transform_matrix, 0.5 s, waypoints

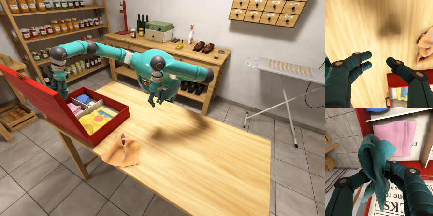R 699 -273 181, 21 -24 -95, 11 97 -22, 6, tips 0 -13 144, 12 9 145, -12 12 146. L 482 296 191, -1 -1 -100, 98 -17 -1, 28, tips 0 23 145, 12 -22 147, -12 -22 147. Base. Camera 1071 651 714, -69 -37 -63, -51 86 5
right matrix: -0.971 0.112 0.212 0.699 0.060 0.970 -0.236 -0.273 -0.232 -0.217 -0.948 0.181; gripper: 0.006; thumb: 0.000 -0.013 0.144; index: 0.012 0.009 0.145; middle: -0.012 0.012 0.146
left matrix: 0.174 0.985 -0.007 0.482 0.985 -0.174 -0.008 0.296 -0.009 -0.005 -1.000 0.191; gripper: 0.028; thumb: 0.000 0.023 0.145; index: 0.012 -0.022 0.147; middle: -0.012 -0.022 0.147
base: 0.000 0.000 0.000

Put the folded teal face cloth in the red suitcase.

right matrix: -0.990 0.090 0.109 0.703 0.054 0.952 -0.301 -0.288 -0.131 -0.292 -0.947 0.137; gripper: 0.000; thumb: 0.000 0.002 0.138; index: 0.012 0.000 0.141; middle: -0.012 -0.001 0.141
left matrix: 0.174 0.985 -0.007 0.482 0.985 -0.174 -0.009 0.296 -0.010 -0.005 -1.000 0.191; thumb: 0.000 0.024 0.146
